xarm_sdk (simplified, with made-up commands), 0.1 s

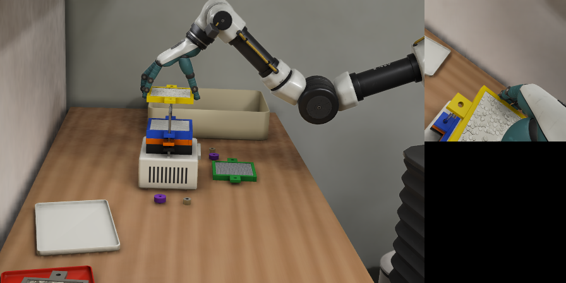R 656 -374 215, 1 2 -100, 99 -17 0, 96, tips 15 -15 122, 21 109 122, 4 107 124, -13 107 122, -28 103 103. Base. Camera 948 1263 623, -23 -93 -30, -97 22 5
arm.set_servo_cartesian([656.1, -373.9, 215.5, 179.8, -1.4, 80.4])
arm.set_gripper_position(850)
arm.move_thumb(15.2, -14.6, 122.1)
arm.move_index(21.1, 108.8, 122.4)
arm.move_middle(4.0, 107.4, 123.8)
arm.move_ring(-12.9, 106.9, 121.7)
arm.move_little(-28.1, 103.2, 102.9)
base.move(0.0, 0.0, 0.0)

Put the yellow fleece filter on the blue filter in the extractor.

arm.set_servo_cartesian([656.2, -373.4, 210.4, 179.8, -0.3, 80.9])
arm.set_gripper_position(821)
arm.move_thumb(13.2, 16.4, 127.1)
arm.move_index(21.1, 89.5, 127.1)
arm.move_middle(4.9, 97.4, 125.8)
arm.move_ring(-12.6, 100.6, 123.4)
arm.move_little(-28.5, 103.0, 103.4)
base.move(-0.2, 0.0, 0.0)
